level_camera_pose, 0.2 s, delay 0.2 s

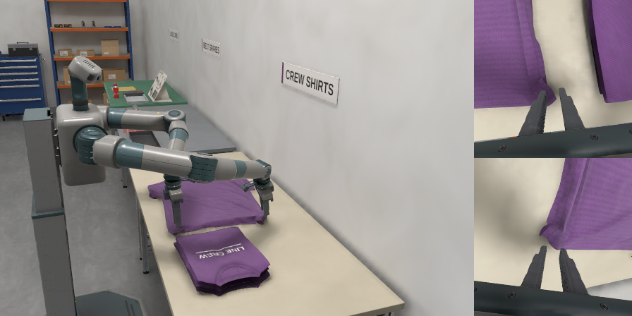R 140 885 1822, 12 91 39, -30 -34 89, 26. L -242 888 1697, 7 100 3, 32 0 -95, 25. Base. Camera 1750, 0 33 94, 100 -1 0
R535721705512591539470466589026 L440722674507600503532500405025 B500500500

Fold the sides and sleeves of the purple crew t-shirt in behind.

R535720705512591539470466589026 L440720674
